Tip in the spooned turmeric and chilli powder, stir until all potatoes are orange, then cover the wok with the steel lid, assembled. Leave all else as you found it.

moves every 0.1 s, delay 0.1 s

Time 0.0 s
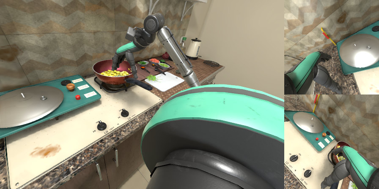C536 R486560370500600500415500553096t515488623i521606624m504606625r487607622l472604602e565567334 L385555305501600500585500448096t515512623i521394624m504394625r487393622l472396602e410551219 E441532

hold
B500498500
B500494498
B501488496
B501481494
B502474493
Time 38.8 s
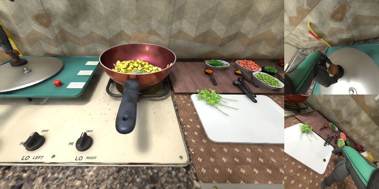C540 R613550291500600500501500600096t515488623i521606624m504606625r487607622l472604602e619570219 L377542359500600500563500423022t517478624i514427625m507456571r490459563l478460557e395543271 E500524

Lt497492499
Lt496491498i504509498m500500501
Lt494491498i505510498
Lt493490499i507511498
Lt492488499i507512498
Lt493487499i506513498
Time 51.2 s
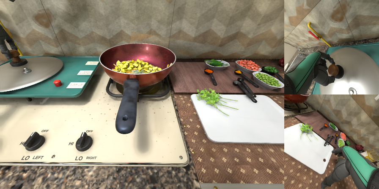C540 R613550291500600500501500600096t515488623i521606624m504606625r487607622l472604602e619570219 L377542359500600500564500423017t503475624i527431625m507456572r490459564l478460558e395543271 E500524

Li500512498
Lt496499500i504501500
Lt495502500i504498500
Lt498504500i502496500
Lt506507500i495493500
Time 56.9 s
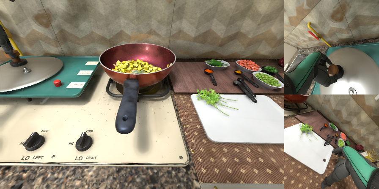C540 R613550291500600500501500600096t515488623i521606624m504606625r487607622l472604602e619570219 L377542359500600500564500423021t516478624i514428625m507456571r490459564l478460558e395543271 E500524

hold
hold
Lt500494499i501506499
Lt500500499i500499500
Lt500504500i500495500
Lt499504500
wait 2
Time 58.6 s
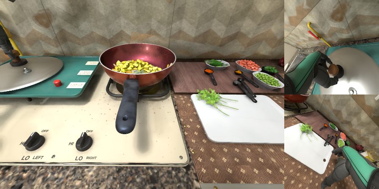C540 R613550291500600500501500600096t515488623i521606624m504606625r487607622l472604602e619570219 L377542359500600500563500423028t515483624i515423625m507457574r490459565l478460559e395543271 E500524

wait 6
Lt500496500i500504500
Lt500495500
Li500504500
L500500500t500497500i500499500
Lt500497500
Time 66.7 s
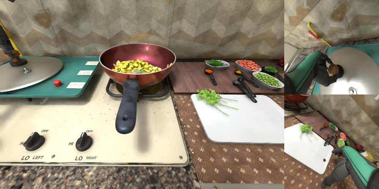C540 R613550291500600500501500600096t515488623i521606624m504606625r487607622l472604602e619570219 L377542359500600500564500423020t512477624i519427625m507456571r490460565l479460558e395543271 E500524

Lt494487499i506512498
Lt496486499i504513498
Lt498487499i501512498
Lt495498500i503502500
Lt495502500i504499500
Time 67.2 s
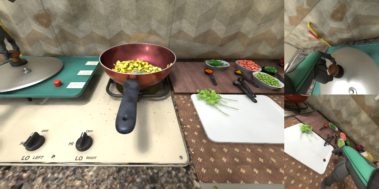C540 R613550291500600500501500600096t515488623i521606624m504606625r487607622l472604602e619570219 L377542359500600500564500423011t499470624i532433625m507456571r490460565l479460558e395543271 E500524

Lt496503500i503498500
Lt502506500i498495500
Lt511508500i489492500
Lt519509500i482492500
Lt519506500i483495500
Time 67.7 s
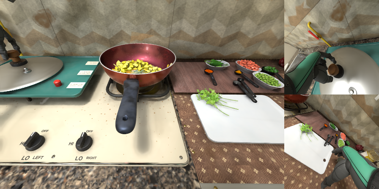C540 R613550291500600500501500600096t515488623i521606624m504606625r487607622l472604602e619570219 L377542359500600500563500423019t499476624i531427625m507456571r490460565l479460558e395543271 E500524

Lt512500500i490501500
Lt505493499i497507499
Lt501489498i500511499
Lt498490498i501510499
Lt497491499i502509499
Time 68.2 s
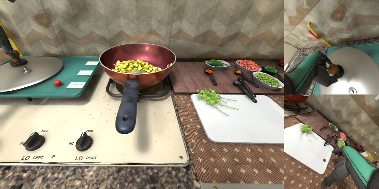C540 R613550291500600500501500600096t515488623i521606624m504606625r487607622l472604602e619570219 L377542359500600500563500423021t517477624i514427625m507456571r490460565l479460558e395543271 E500524

Lt496491499i503509499
Lt494490498i505509498
Lt493489498i507510498
Lt492488498i507511498
Lt493487499i506512498
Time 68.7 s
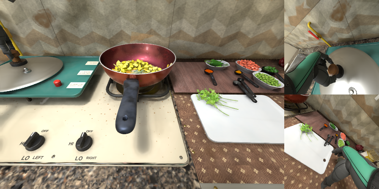C540 R613550291500600500501500600096t515488623i521606624m504606625r487607622l472604602e619570219 L377542359500600500564500423020t509476624i522428625m507456571r490460565l479460558e395543271 E500524

Lt495486499i505513498
Lt497487499i503513498
Lt495497500i504504500
Lt496500500i504500500
Lt496503500i504498500
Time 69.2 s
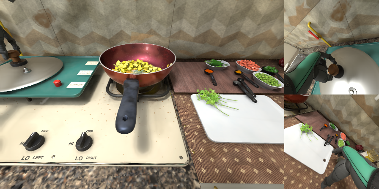C540 R613550291500600500501500600096t515488623i521606624m504606625r487607622l472604602e619570219 L377542359500600500564500423011t497470624i533433625m507456571r490460565l479460558e395543271 E500524

Lt500504500i500496500
Lt507508500i492493500
Lt516509500i484492500
Lt519507500i481494500
Lt514502500i487499500
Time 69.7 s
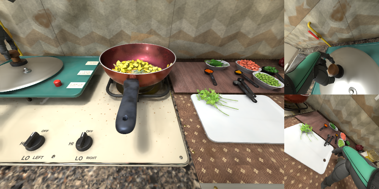C540 R613550291500600500501500600096t515488623i521606624m504606625r487607622l472604602e619570219 L377542359500600500563500423024t506479625i523424626m507456571r490460565l479460558e395543271 E500524

Lt507496499i494505499
Lt503491499i500510499
Lt501489498i501511498
Lt498491499
Lt497491499i503509499
Lt495491499i505509499
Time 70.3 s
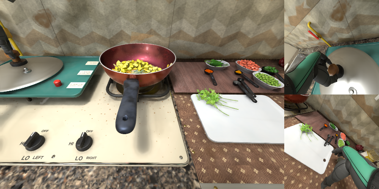C540 R613550291500600500501500600096t515488623i521606624m504606625r487607622l472604602e619570219 L377542359500600500563500423021t516477624i514427625m507456571r490460565l479460558e395543271 E500524

Lt494490498i507510498
Lt493489498i507511498
Lt493487498i507512498
Lt494486499i505512498
Lt496486499i503513498
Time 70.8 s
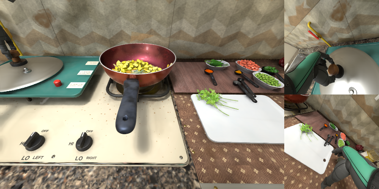C540 R613550291500600500501500600096t515488623i521606624m504606625r487607622l472604602e619570219 L377542359500600500564500423018t505475624i525429625m507456571r490460565l479460558e395543271 E500524

Li501512498
Lt496499500i504502500
Lt496503500i505499500
Lt497505500i503496500
Lt504507500i496493500
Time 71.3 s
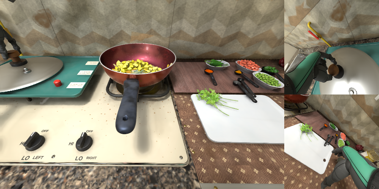C540 R613550291500600500501500600096t515488623i521606624m504606625r487607622l472604602e619570219 L377542359500600500563500423012t495471624i535433625m507456571r490460565l479460558e395543271 E500524

Lt513509500i487491500
Lt519508500i481492500
Lt517504500i484497500
Lt510499500i492503500
Lt504493499i498509499
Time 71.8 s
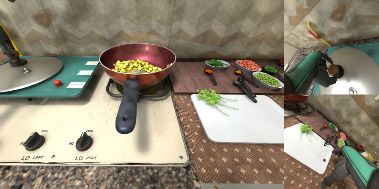C540 R613550291500600500501500600096t515488623i521606624m504606625r487607622l472604602e619570219 L377542359500600500563500423027t513480624i517422625m507456571r490460565l479460558e395543271 E500524

Lt501489499i501511499
Lt498490499i501509499
Li502508499
Lt496490498i504508498
Lt494490498i505509498
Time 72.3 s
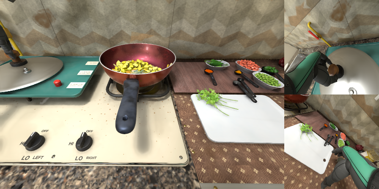C540 R613550291500600500501500600096t515488623i521606624m504606625r487607622l472604602e619570219 L377542359500600500563500423021t516478625i515427625m507456571r490460565l479460558e395543271 E500524

Lt493488498i507510498
Lt493487498i507511498
Lt493486499i506511498
Lt495486499i504512498
Lt497486499i502512498
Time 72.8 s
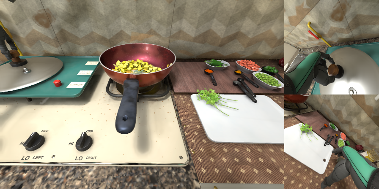C540 R613550291500600500501500600096t515488623i521606624m504606625r487607622l472604602e619570219 L377542359500600500564500423017t504475624i527430625m507456571r490460565l479460558e395543271 E500524

Lt496496500i504502500
Lt495500500i504499500
Lt496502500i504497500
Lt501504500i499495500
Lt510508500i491492500
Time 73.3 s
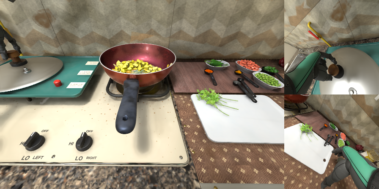C540 R613550291500600500501500600096t515488623i521606624m504606625r487607622l472604602e619570219 L377542359500600500564500423014t494472624i536432625m507456571r490460565l479460558e395543271 E500524

Lt517509500i483491500
Lt519507499i482494500
Lt512501499i488500500
Lt506495499i496506500
Lt502490499i500511499
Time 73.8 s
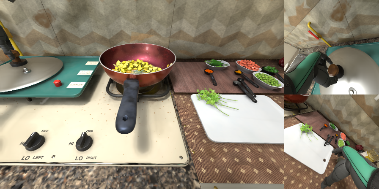C540 R613550291500600500501500600096t515488623i521606624m504606625r487607622l472604602e619570219 L377542359500600500563500423027t515481624i515422625m507456571r490460565l479460558e395543271 E500524

Lt501489499i501511499
Lt498491499
Lt496491498i503508498
Lt495490498i505509498
Lt493489498i507509498
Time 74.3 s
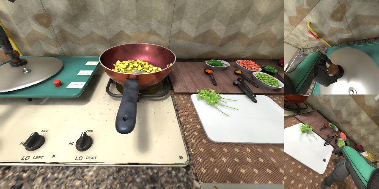C540 R613550291500600500501500600096t515488623i521606624m504606625r487607622l472604602e619570219 L377542359500600500563500423021t514477624i516428625m507456571r490460565l479460558e395543271 E500524

Lt493488498i507510498
Lt493487499i507511498
Lt494486499i505512498
Lt496486499i503512498
Lt499487499
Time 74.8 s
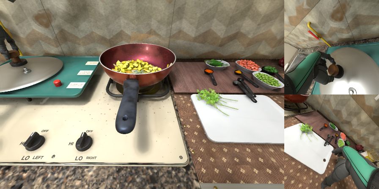C540 R613550291500600500501500600096t515488623i521606624m504606625r487607622l472604602e619570219 L377542359500600500564500423014t500473624i530432625m507456571r490460565l479460558e395543271 E500524

Lt496499500i504500500
Lt496502500i505497500
Lt498504500i502496500
Lt506507500i495493500
Lt515509500i486491500
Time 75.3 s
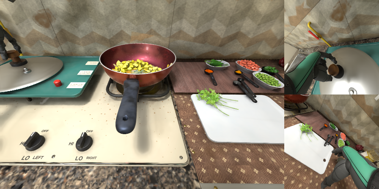C540 R613550291500600500501500600096t515488623i521606624m504606625r487607622l472604602e619570219 L377542359500600500563500423015t495473624i535430625m507456571r490460565l479460558e395543271 E500524

Lt519508500i481493500
Lt515503499i485498500
Lt508497499i492504500
Lt503491499i499509500
Lt501489499i501511499
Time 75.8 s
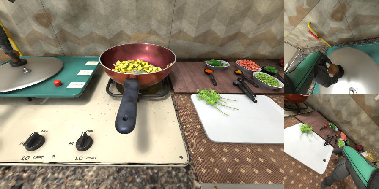C540 R613550291500600500501500600096t515488623i521606624m504606625r487607622l472604602e619570219 L377542359500600500563500423024t516479624i514425625m507456571r490460565l479460558e395543271 E500524

Lt498490499
Lt497491498i502508498
Lt495491498i504509498
Lt494490498i506509498
Lt493489498i507510498
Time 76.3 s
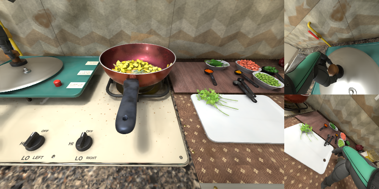C540 R613550291500600500501500600096t515488623i521606624m504606625r487607622l472604602e619570219 L377542359500600500564500423021t513477624i517428625m507456571r490460565l479460558e394543271 E500524

Lt493487499i507511498
Lt493486499i506512498
Lt495486499i504512498
Lt498486499i502512498
Lt496497500i504502500
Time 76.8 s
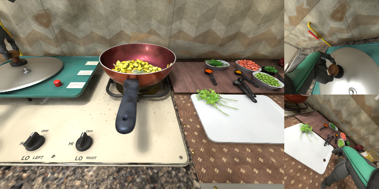C540 R613550291500600500501500600096t515488623i521606624m504606625r487607622l472604602e619570219 L377542359500600500564500423012t499472624i530433625m507456571r490460565l479460558e395543271 E500524

Lt496501500i505498500
Lt497503500i503497500
Lt503506500i498494500
Lt511508500i489492500
Lt518508500i482492500
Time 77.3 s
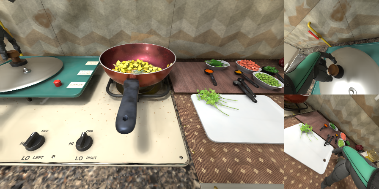C540 R613550291500600500501500600096t515488623i521606624m504606625r487607622l472604602e619570219 L377542359500600500563500423017t497474625i533429625m507456571r490460565l479460558e395543271 E500524

Lt518506499i483495500
Lt512500499i490501500
Lt505494499i497507499
Lt501489499i500511499
Lt498490499i501510499
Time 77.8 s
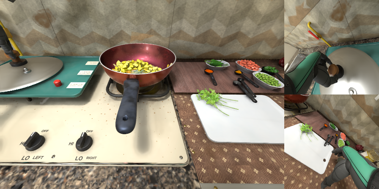C540 R613550291500600500501500600096t515488623i521606624m504606625r487607622l472604602e619570219 L377542359500600500563500423022t517478624i514427625m507456571r490460565l479460558e395543271 E500524

Lt497491499
Lt496491498i503508498
Lt494490498i505509498
Lt493489498i507509498
Lt492488499i507510499
Lt493486499i507511499
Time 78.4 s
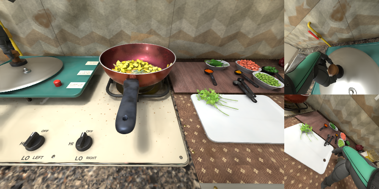C540 R613550291500600500501500600096t515488623i521606624m504606625r487607622l472604602e619570219 L377542359500600500564500423020t511477624i520428625m507456571r490460565l479460558e395543271 E500524

Lt495486499i505512498
Lt497486499i503512498
Lt495496500i504503500
Lt495500500i504500500
Lt496502500i504498500
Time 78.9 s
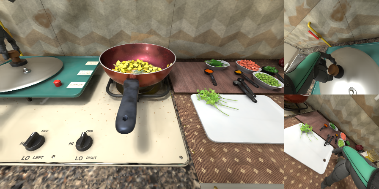C540 R613550291500600500501500600096t515488623i521606624m504606625r487607622l472604602e619570219 L377542359500600500564500423011t497471624i532433625m507456571r490460565l479460558e395543271 E500524

Lt500504500i501496500
L500500500t508507500i493492500
Lt516509500i484491500
Lt519507500i481494500
L500500499t514502499i487499499
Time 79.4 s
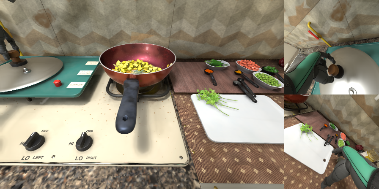C540 R613550291500600500501500600096t515488623i521606624m504606625r487607622l472604602e619570219 L377542359500600500563500423022t503477625i527425626m507456571r490460565l479460558e395543271 E500524

Lt507496499i494505499
Lt502491498i499510499
Lt501489498i501511499
Lt498491499
Lt497491499i503508499
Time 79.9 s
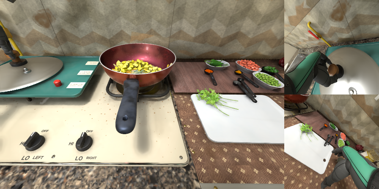C540 R613550291500600500501500600096t515488623i521606624m504606625r487607622l472604602e619570219 L377543358500600500563500423021t516477624i514427625m507456571r490460565l479460558e394544270 E500524

Lt495491499i505509499
Lt494490498i507509498
Lt493489498i507510498
Lt493487499i507511498
Lt494486499i505512498
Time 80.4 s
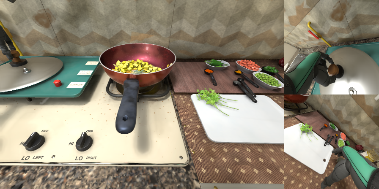C540 R613550291500600500501500600096t515488623i521606624m504606625r487607622l472604602e619570219 L377543358500600500564500423019t507476624i524429625m507456571r490460565l479460558e394544270 E500524

Lt496486499i503512498
Lt499487499i501512498
Lt496498500i504502500
Lt495502500i504498500
Lt497503500i502497500
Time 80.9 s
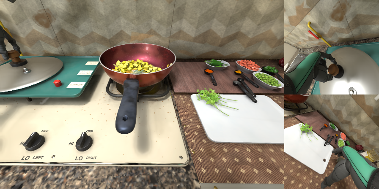C540 R613550291500600500501500600096t515488623i521606624m504606625r487607622l472604602e619570219 L377542358500600500564500423011t496470624i534433625m507456571r490460565l479460558e394544270 E500524

Lt504506500i496494500
Lt513509500i488491500
Lt519509500i482492500
Lt517504499i484497500
Lt510498499i491503500
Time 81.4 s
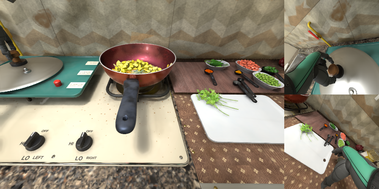C540 R613550291500600500501500600096t515488623i521606624m504606625r487607622l472604602e619570219 L377543358500600500563500423026t511480625i520422625m507456571r490460565l479460558e394544270 E500524

Lt504492499i498508500
Lt501489499i501511499
Lt498490499i501509499
Lt497491498i502509498
Lt496491498i504509498
Lt494490498i505509498
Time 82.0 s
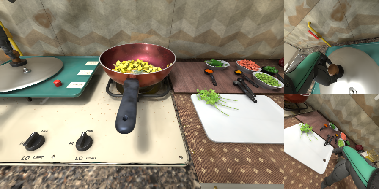C540 R613550291500600500501500600096t515488623i521606624m504606625r487607622l472604602e619570219 L377542358500600500563500423021t516477624i515427625m507456571r490460565l479460558e394544270 E500524

Lt493489498i507510498
Lt492488498i507511498
Lt493486499i506512498
Lt495486499i504512498
Lt498487499i502512498
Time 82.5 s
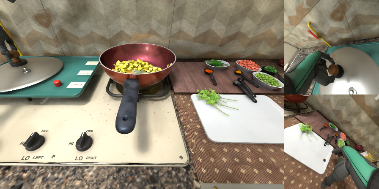C540 R613550291500600500501500600096t515488623i521606624m504606625r487607622l472604602e619570219 L377543358500600500564500423016t503474624i527430625m507456571r490460565l479460558e394544270 E500524

Lt496497500i504503500
Lt495501500i504500500
Lt496502500i504498500
Lt501505500i499495500
Lt510508500i491492500
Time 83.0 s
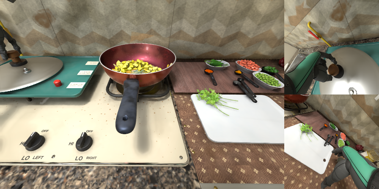C540 R613550291500600500501500600096t515488623i521606624m504606625r487607622l472604602e619570219 L377543358500600500563500423013t494472624i536432625m507456571r490460565l479460558e394544270 E500524

Lt517509500i483491500
Lt519507500i482494500
Lt512501500i488500500
Lt506495499i495506499
Lt502489498i500511499
